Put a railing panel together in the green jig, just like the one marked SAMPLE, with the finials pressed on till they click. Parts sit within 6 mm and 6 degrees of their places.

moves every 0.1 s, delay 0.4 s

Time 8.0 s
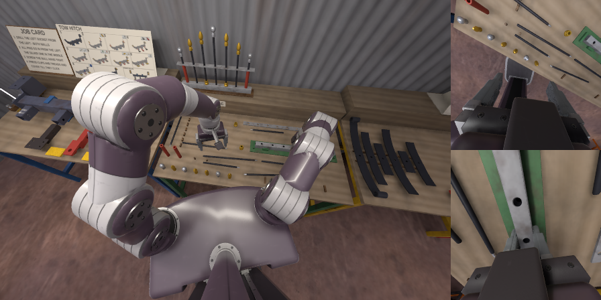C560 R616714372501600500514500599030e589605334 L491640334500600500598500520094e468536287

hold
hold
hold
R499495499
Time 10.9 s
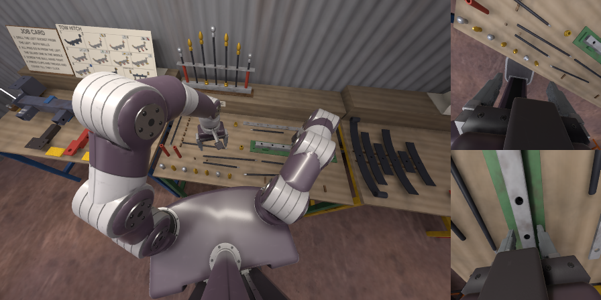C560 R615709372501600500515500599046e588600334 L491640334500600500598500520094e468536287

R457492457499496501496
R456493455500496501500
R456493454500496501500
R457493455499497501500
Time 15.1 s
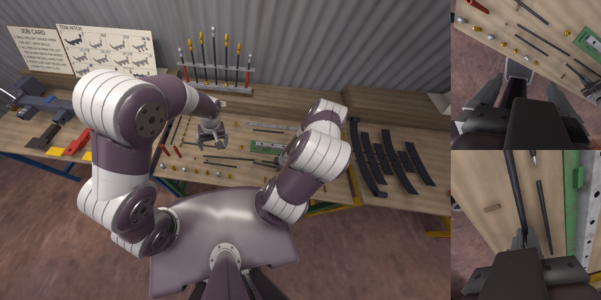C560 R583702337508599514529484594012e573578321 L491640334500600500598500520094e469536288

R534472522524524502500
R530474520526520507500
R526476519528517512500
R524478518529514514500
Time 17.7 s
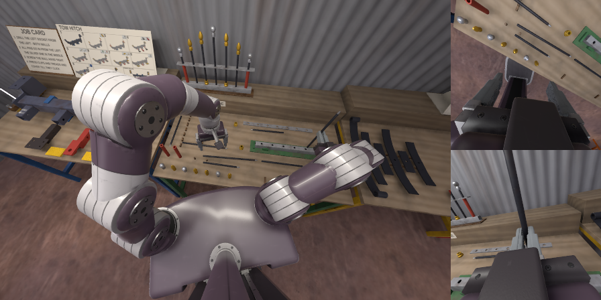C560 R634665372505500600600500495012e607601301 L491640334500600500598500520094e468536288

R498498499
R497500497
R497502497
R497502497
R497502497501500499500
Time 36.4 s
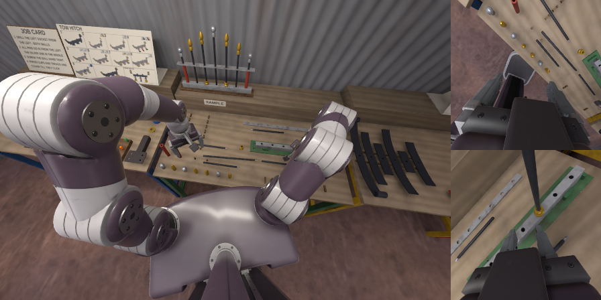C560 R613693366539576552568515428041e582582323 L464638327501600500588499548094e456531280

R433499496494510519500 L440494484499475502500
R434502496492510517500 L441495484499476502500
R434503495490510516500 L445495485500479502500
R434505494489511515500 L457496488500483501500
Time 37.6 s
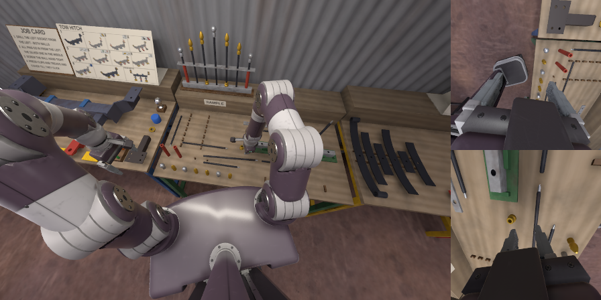C560 R533694361498598518509518402038e537571332 L408634313501600500528500596094e438529272

R488500499495504509500
hold
hold
hold
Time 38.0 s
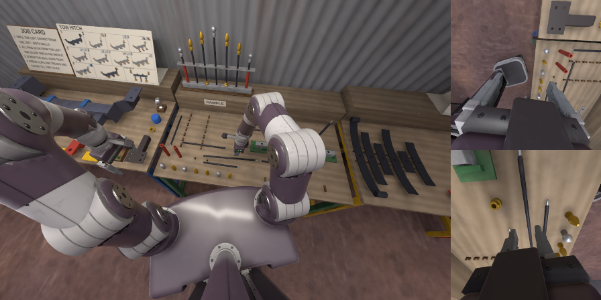C560 R519696359485599506494505400038e534577327 L408634313500600500528500596094e438529273

L500499499
R500500500
R501500500
L501498499
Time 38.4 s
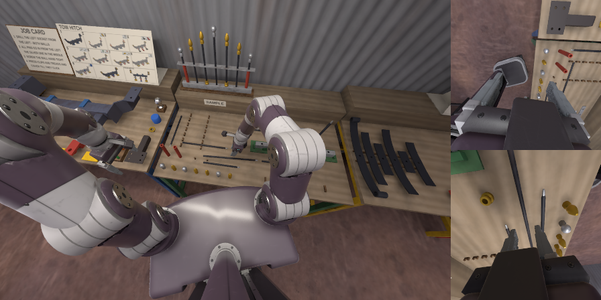C560 R516697359478597502491500400038e535579327 L408634313500600500528500596094e438529273

hold
hold
hold
R497515500
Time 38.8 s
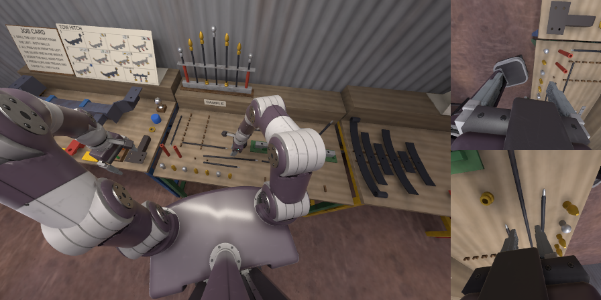C560 R516697359478597502491500400038e535579327 L407634313500600500528500596094e438529273

R494530500
R493534500
R494530501
R495524500
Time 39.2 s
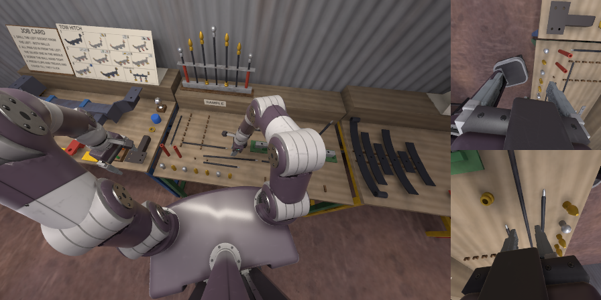C560 R516697359478597502491500400038e535579327 L408634313500600500528500596094e438529272

R496519499
R497513499
R498510500
R499507500
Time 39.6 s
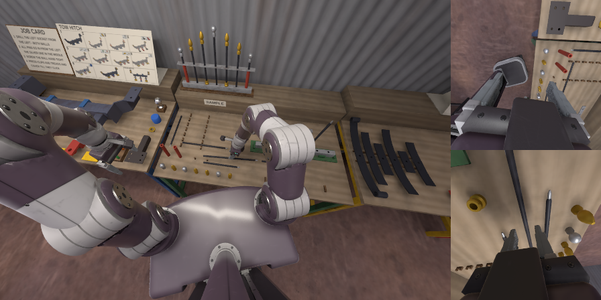C560 R513710359478597501491499400038e533591330 L408634313500600500528500596094e438529272

R499505500
R499504500
R499503500
hold
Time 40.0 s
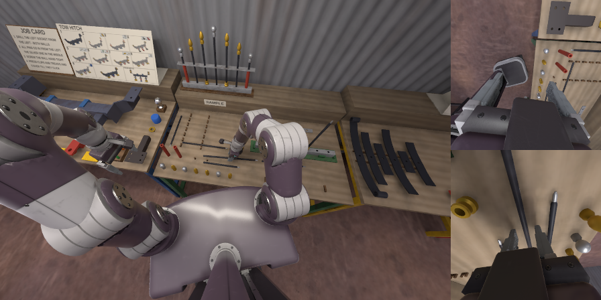C560 R512717359478597501491499400038e531597331 L408634313500600500528500596094e438529272

hold
hold
R501499499500500500462
hold
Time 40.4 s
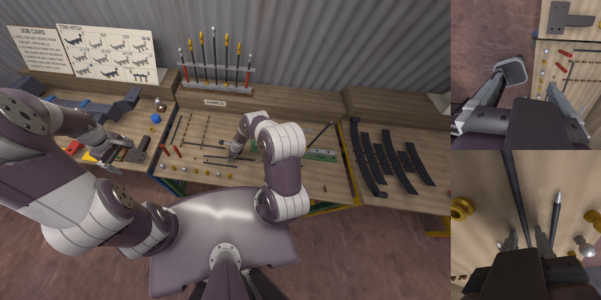C560 R511719360478597502491500400038e531599331 L408634313500600500528500596094e438529272

hold
hold
hold
hold
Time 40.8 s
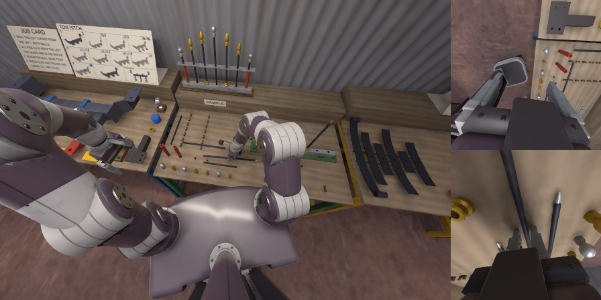C560 R511719360478597502491500400023e531599331 L408634313500600500528500596094e438529272

R500487499
R502474500501499500500
R512467502505495496500
R525465503510490491500
R540468505514484486500
R550471506516479483500
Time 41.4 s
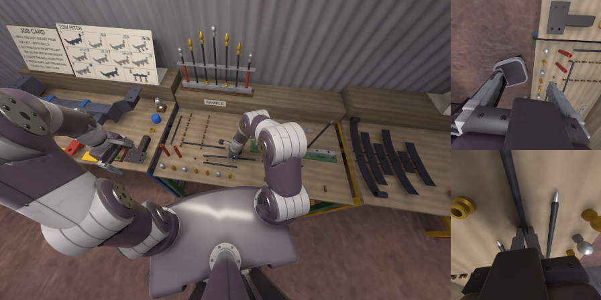C560 R511716359478597502491500400012e531598331 L408634313500600500528500596094e438529272

R555472507516477485500
R557471507515477488500
R560470507514478488500
R562470506513479486500e530483477 Le500500500
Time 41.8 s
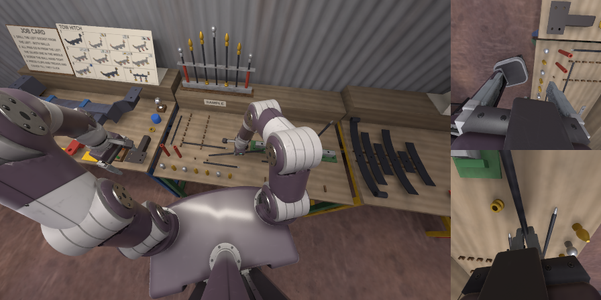C560 R524702361491598515510516402012e534583327 L408634313500600500528500596094e438529272

R563471506512479483500e528479494 Le500500499
R562472506511480482500e528481495
R557473507511483486500e530483495 L500500500e499499501
R549474507512485492500 Le501502498
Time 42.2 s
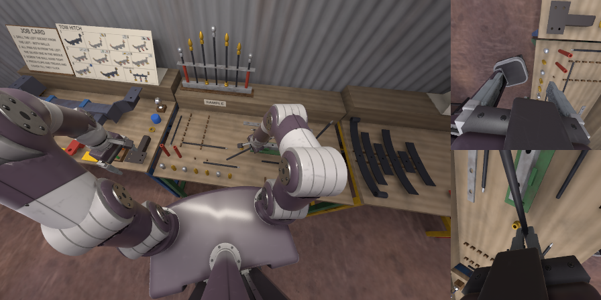C560 R547690365501594534546530416012e545575315 L408633313500600500528500596094e438529273

R546475506515485496500
R550471508521483495500
R553469508525482492500
R552468508526483487500
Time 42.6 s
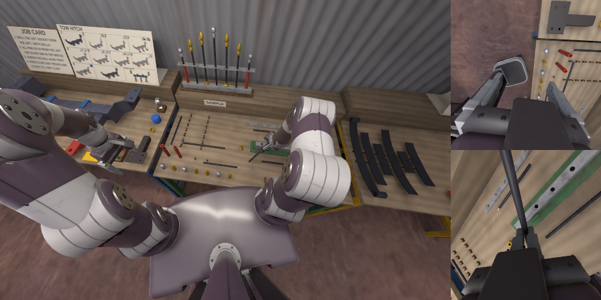C560 R571680367508586550573529438012e557568312 L407634313500600500528500596094e438529273

R549470506526484483500
R545473506526486481500
R541477505525487480500
R536484504522490481500
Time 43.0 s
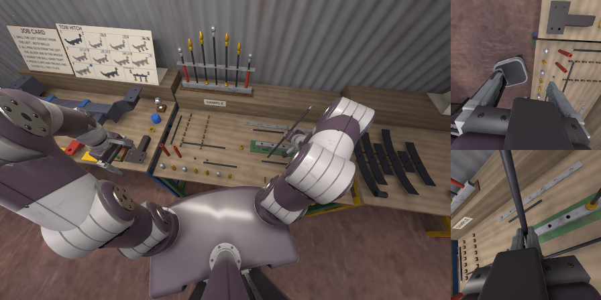C560 R592667371499566575589535470012e573565308 L407633313500600500528500596094e438529272

R528493502517493484500
R516505500510496490500
R506510500505499496500
R500507500502500499500
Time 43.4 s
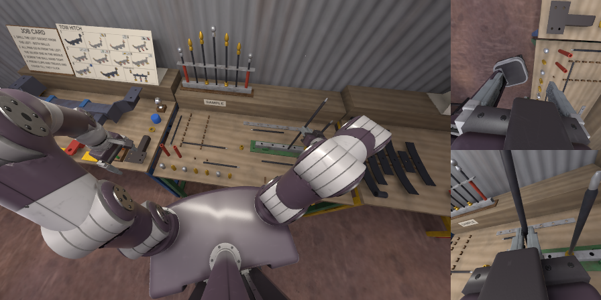C560 R611657373495535594599513500012e587574301 L407633313500600500528500596094e438529272

hold
hold
hold
hold
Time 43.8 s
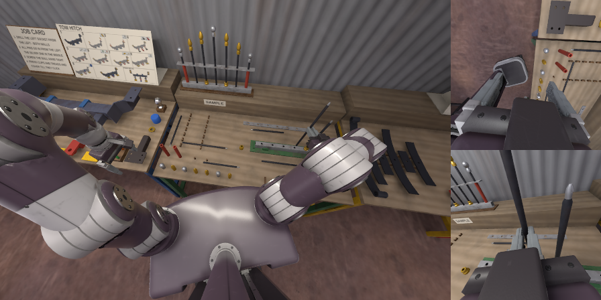C560 R617659374494523597600500506012e593585300 L407633313500600500528500596094e437529272

hold
R499497499
hold
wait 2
R499499499
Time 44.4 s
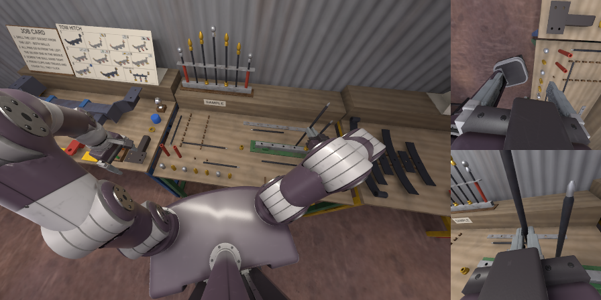C560 R617660374494523597600500506012e594586301 L407633313500600500528500596094e437529272

R498501498
R498502497
R498502496
R498502496
R498503497501500500500
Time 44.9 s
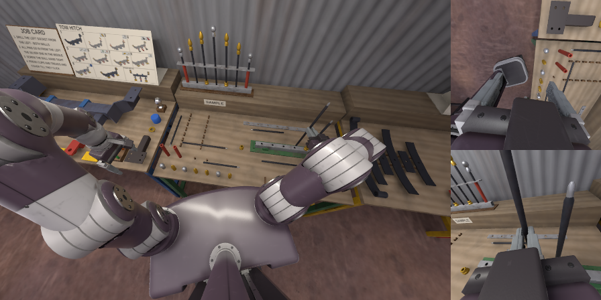C560 R617660374494523597600500506012e594586301 L407633313500600500528500596094e438529272

R498503497
R498503497
R498502497
R499502499
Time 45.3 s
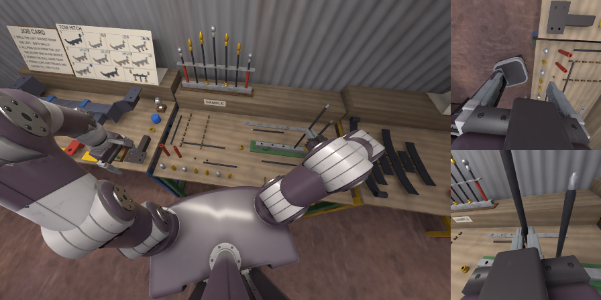C560 R616661373494523597600500506012e594587300 L407633313500600500528500596094e438529272

R501501500
R502501501
R501502501
R501502501
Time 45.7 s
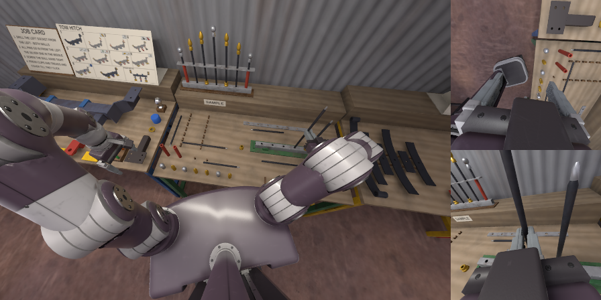C560 R615664372494522597600500506012e594589300 L407633313500600500528500596094e437529272

R501502501
R501502501
R501502501
R500502500
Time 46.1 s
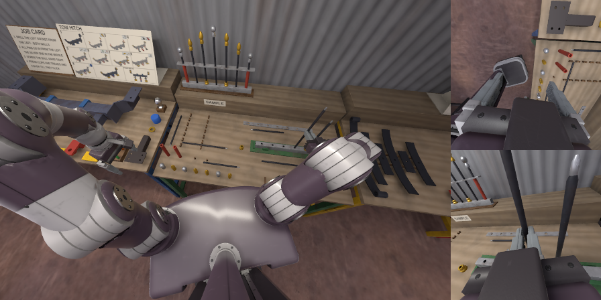C560 R616665373494522597600500506012e595590301 L407633313500600500528500596094e437529272

R499503499
R499504498501500499500
R498503497
R498503497
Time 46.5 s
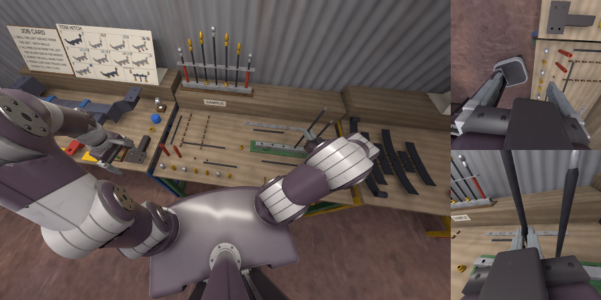C560 R617667374493523597600501507012e596592301 L407633313500600500528500596094e438529272

R498503497
R498504498
R498504498
R499504498
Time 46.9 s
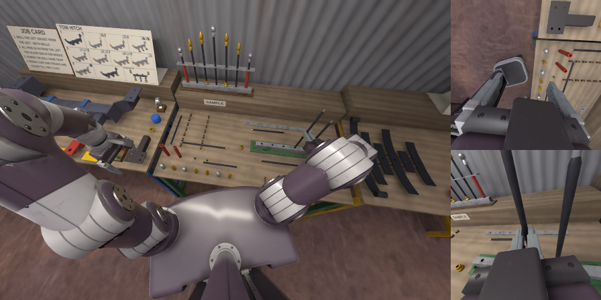C560 R617669373494522597600500507012e596594301 L407633313500600500528500596094e437529272

R499504498
R499504499
R499504499
R499504498
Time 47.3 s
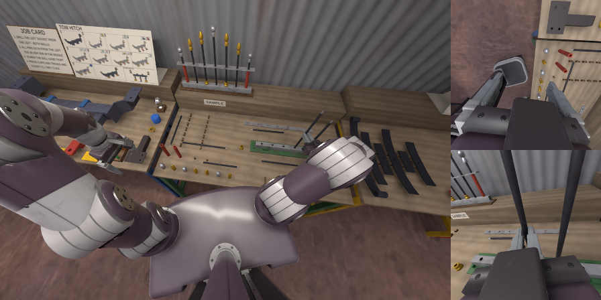C560 R616671373494521597600500506012e596596301 L407633313500600500528500596094e437529272

R499504498
R499504499
R499506499
R499509499
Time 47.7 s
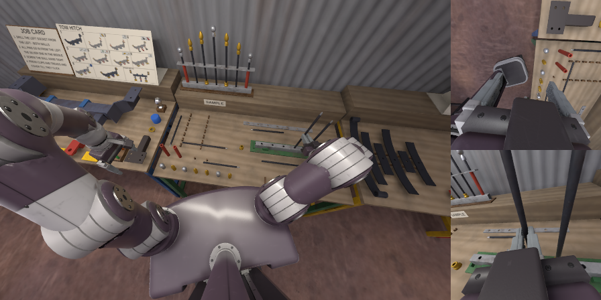C560 R616674373494522597600500507012e597598302 L407633313500600500528500596094e438529272

R500500500499500500500
hold
hold
hold
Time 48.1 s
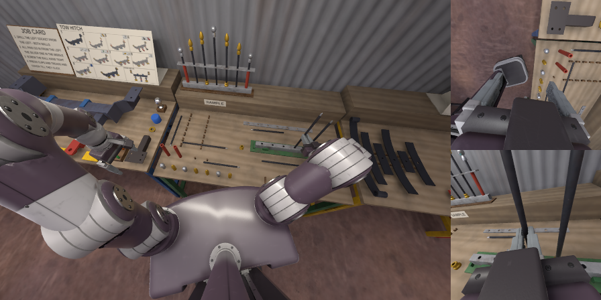C560 R617674373494520598600500507012e598600303 L408634313500600500528500596094e438529273

hold
hold
R499500499499500500521
hold
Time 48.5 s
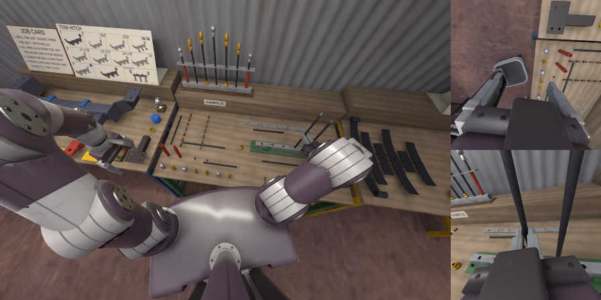C560 R617674373493521598600500507012e597599302 L407633313500600500528500596094e438529272

hold
R499499499
hold
hold
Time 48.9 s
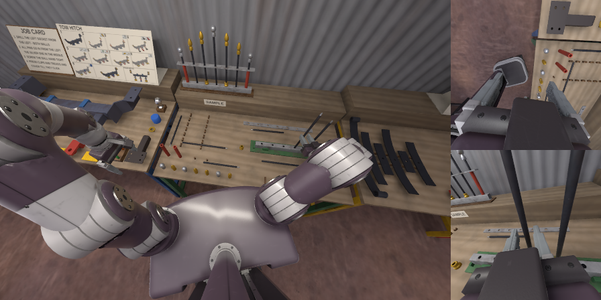C560 R616674373493521597600500507033e597599302 L407633313500600500528500596094e438529272

R500499486
R499499471
R494498459
R487498455
R483498462
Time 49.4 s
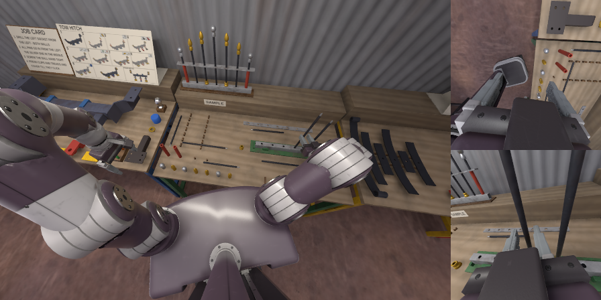C560 R616674372493522597600500507033e597599302 L407633313500600500528500596094e438529272

R483499473
R489499487
hold
hold
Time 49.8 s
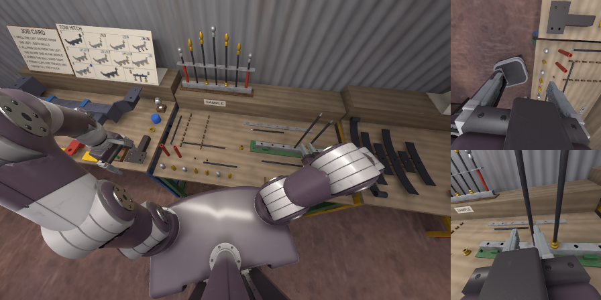C560 R613674355494522597600500506033e599596293 L407633313500600500528500596094e438529273

hold
hold
hold
B503498496
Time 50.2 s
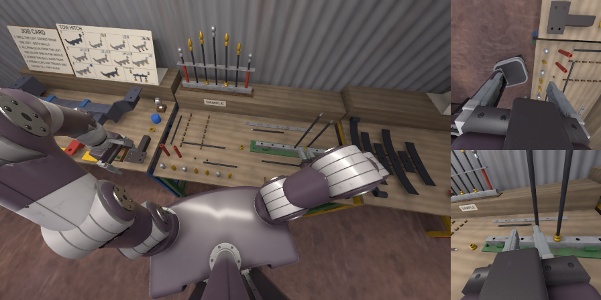C560 R610674351494522597600500506033e598595288 L407633313500600500528500596094e438529273

B513494485
R500500500 B526488470
B538481456
B546475445
B551472438
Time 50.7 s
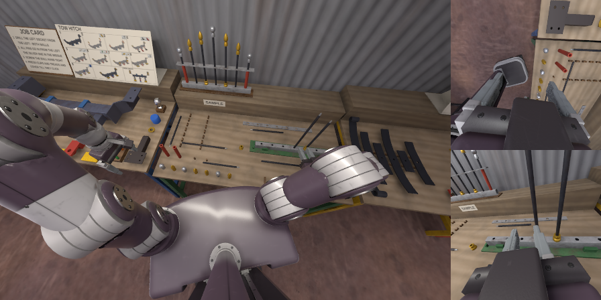C560 R610674351494521597600500507033e598595289 L408633314500600500528500596094e438529273

B553472436
B550474440
B543477448
B534482459
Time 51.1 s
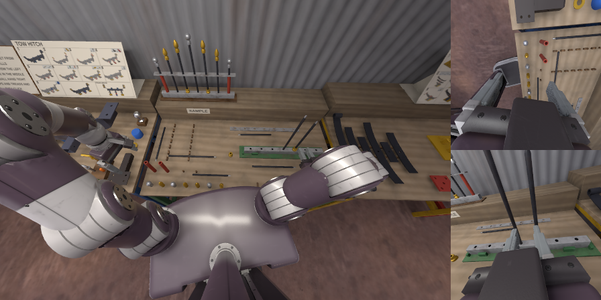C560 R610674351494522597600500507033e597595288 L408634314501600500528500596094e437529268

B521490474
hold
hold
hold
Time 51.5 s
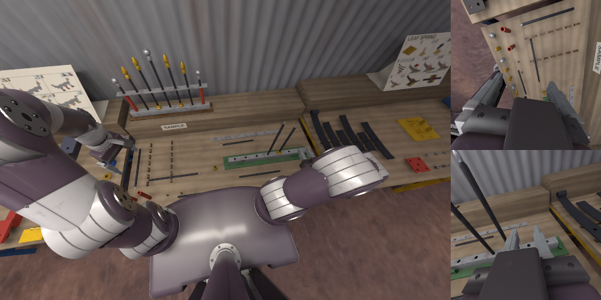C561 R609675350493522597600500507033e597595286 L407634313500600499528501596094e437529268

hold
hold
hold
hold
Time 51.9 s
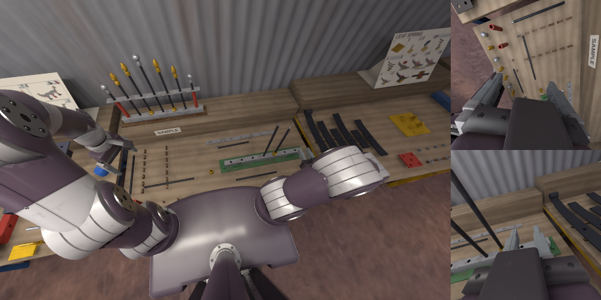C560 R609674350493522597600500507033e598595287 L407633312500600500528500596094e437529271

hold
L501506499500508500497
L503514500500516500491
L506522501500525500500
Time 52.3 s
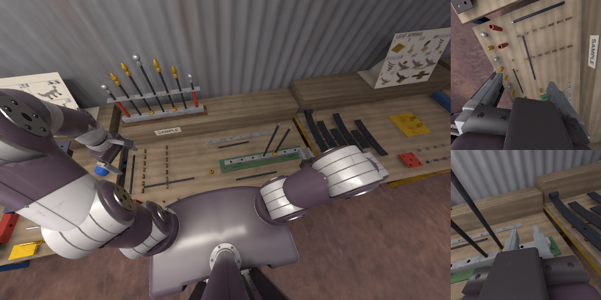C560 R609674350493522597600500507033e598595288 L407633313500600500528500596094e437529272

L507527502500532500494
L508529502500535500500
L508530501500536500494
L508530501501537500500
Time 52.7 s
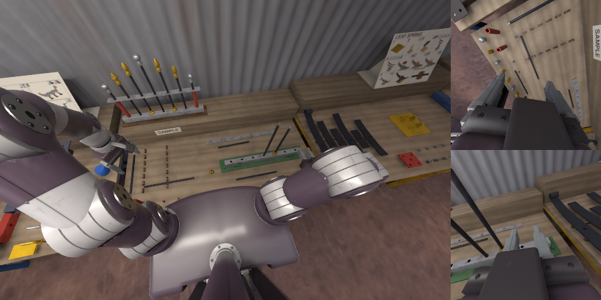C560 R609674350494522597600500507033e598595289 L408637313500600500542500591085e437530274

L508530501501537500495
L508530501500536500500
L508530501500536500494
L509530502501536500500
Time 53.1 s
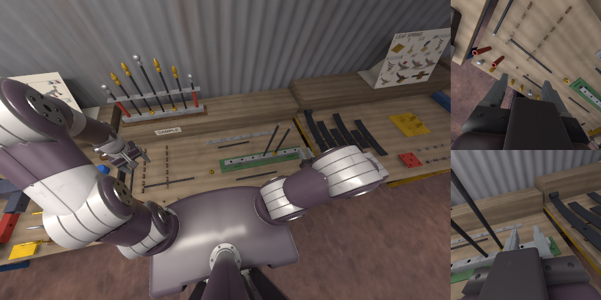C560 R609674350494522597600500507033e598595288 L412650314500600499582501557073e433534281

L509530502501536500494
L508530501500536500500
L508530501500537500494
L508530502501537500500
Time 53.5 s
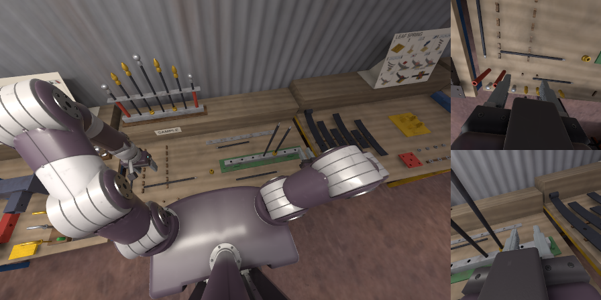C560 R609674350494522597600500507033e598595288 L416663315500600499600500507062e430541290

L509530501501536500494
L508530501501536500500
L508530501500536500495
L508529501500535500500
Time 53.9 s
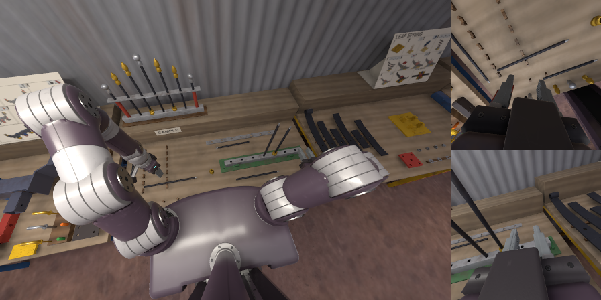C560 R609674350494522597600500507033e598595288 L420676316500600499589500454050e428550300

L508527501501534500497
L506520500501527500500
L503514500501518500500
L501507500501509500500
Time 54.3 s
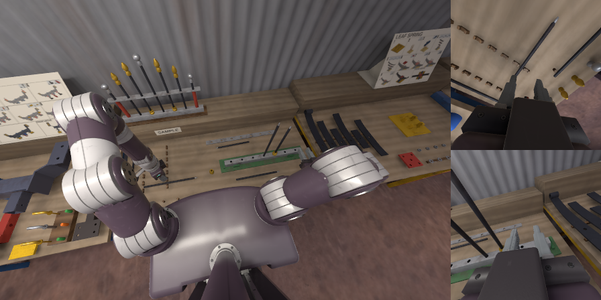C560 R609674350494522597600500507033e598595288 L423690316500600499553499415039e427562308

hold
hold
L501514501
L502529502
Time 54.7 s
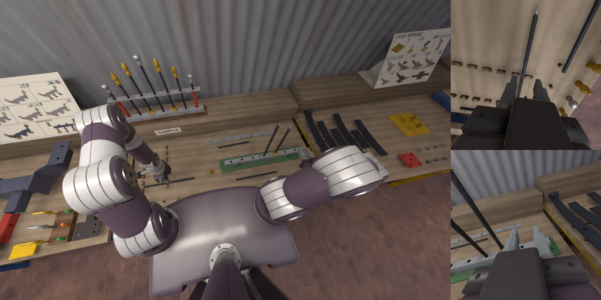C560 R609674350494522597600500507033e598595288 L426698317500600500521500402036e429571309

L503534503
L502530503
L501524502
L500519500
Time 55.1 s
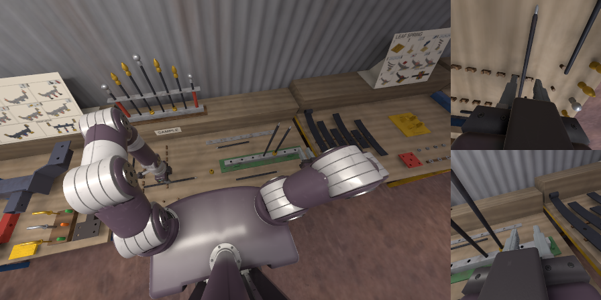C560 R609674350494522597600500507033e598595288 L426702318500600500520500402036e429574309

L500514500
L499510500
L499507500
L499505499
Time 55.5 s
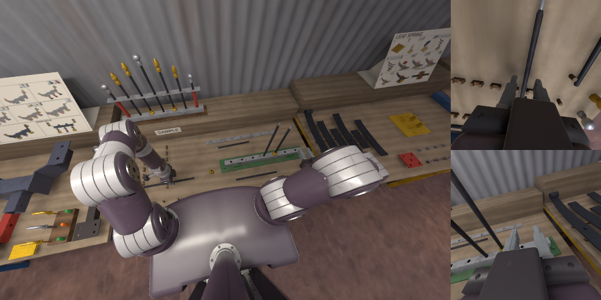C560 R609674350494522597600500507033e598595288 L427715318500600500520500402036e430587310

L500504499
L500503499
L499502500
hold
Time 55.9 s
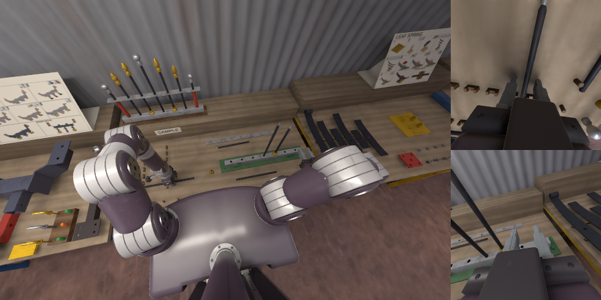C560 R609674350494522597600500507033e598595288 L427719319500600500520500402036e430592310

hold
hold
L500499499500500500464
hold
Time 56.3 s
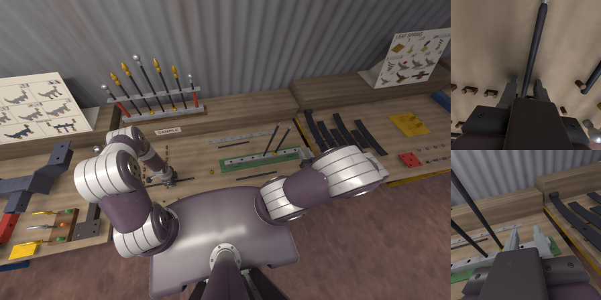C560 R609674350494522597600500507033e598595288 L427720319500600500520500402036e430594310

hold
hold
hold
hold
hold
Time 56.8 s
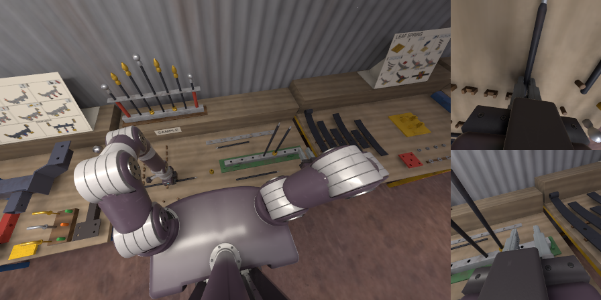C560 R609674350494522597600500507033e598595288 L427720318500600500520500402011e430594310

hold
L499487500
L501474500501501500500
L512467505507505500500
L525467510513510499500
L539469516521516497500e524475480
L550472519526520494500e524483481
